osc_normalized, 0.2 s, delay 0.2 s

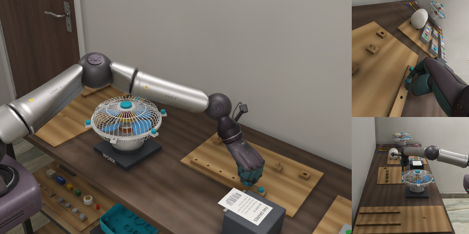R 582 -433 37, 0 0 -100, -1 -100 0, 2, tips 15 35 124, 16 60 125, 6 44 66, -10 41 59, -21 40 53. Base. Camera -213 -782 751, 68 52 -52, 63 -78 3

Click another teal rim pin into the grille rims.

[-0.021, 0.042, 0.136, 0.002, 0.002, 0.020, 1.00, 0.000, 0.000, 0.000, 0.000, 0.000, 0.000, 0.000, 0.000, 0.000, 0.000, 0.000, 0.000, 0.000, 0.000, 0.000, 0.000, 0.000, 0.000]
